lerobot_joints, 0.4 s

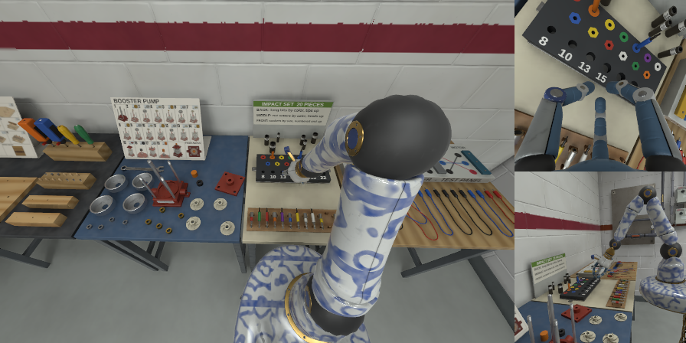R joints -1 16 0 135 -4 -4 90, 516 10 108, 55 2 -83, 8 -100 3, 21, tips 0 -19 147, 16 9 146, -16 10 147. Torso joints 539. Base. Camera 16 154 728, 63 2 -78, 3 -100 0
{"j1.pos": -0.9, "j2.pos": 16.0, "j3.pos": 0.2, "j4.pos": 134.8, "j5.pos": -4.4, "j6.pos": -4.3, "j7.pos": 90.3, "grip.pos": 15, "thumb_x.pos": 0.0, "thumb_y.pos": -18.5, "thumb_z.pos": 146.7, "index_x.pos": 16.0, "index_y.pos": 9.4, "index_z.pos": 146.4, "middle_x.pos": -16.0, "middle_y.pos": 9.5, "middle_z.pos": 146.9, "t1.pos": 539.1, "forward.pos": 0.0, "left.pos": 0.0, "turn_left.pos": 0.0}

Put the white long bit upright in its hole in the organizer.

{"j1.pos": 15.0, "j2.pos": 16.1, "j3.pos": 12.3, "j4.pos": 129.4, "j5.pos": -3.4, "j6.pos": 20.0, "j7.pos": 85.5, "grip.pos": 15, "thumb_x.pos": 0.0, "thumb_y.pos": -18.7, "thumb_z.pos": 146.7, "index_x.pos": 16.0, "index_y.pos": 8.9, "index_z.pos": 146.8, "middle_x.pos": -16.0, "middle_y.pos": 9.7, "middle_z.pos": 147.1, "t1.pos": 539.1, "forward.pos": -0.2, "left.pos": -0.1, "turn_left.pos": 0.0}
